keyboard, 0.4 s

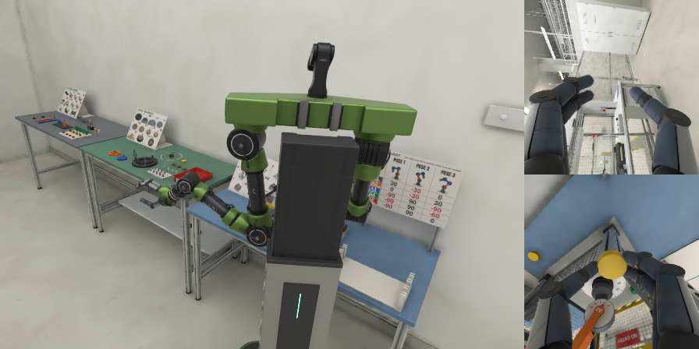R 535 813 1591, -1 100 -2, 40 -1 -92, 29, tips 0 -24 144, 12 22 145, -12 22 145. L -468 666 1204, -97 7 25, 7 100 -2, 49, tips 0 34 146, 12 -33 146, -12 -32 146. Base. Camera 1842, 3 41 91, 100 -6 0

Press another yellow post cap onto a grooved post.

R> f6 x15 thumb 0 -14 7 index 0 13 7 middle 0 12 6 L> x1
